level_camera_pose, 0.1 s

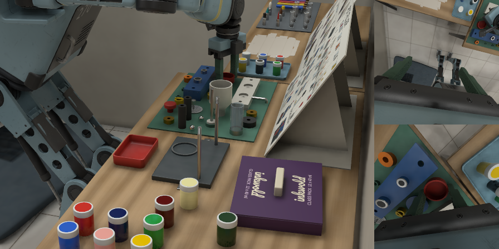R 118 678 1671, 1 100 -2, 70 1 71, 52. L 19 347 1951, 0 100 0, -26 0 -96, 110. Camera 703, 0 45 89, 100 -1 0
R529669668501600498570501571052 L505587738500600500474500404110

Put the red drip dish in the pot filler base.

R529663667501600498570500571048 L505587738500600500474500403110
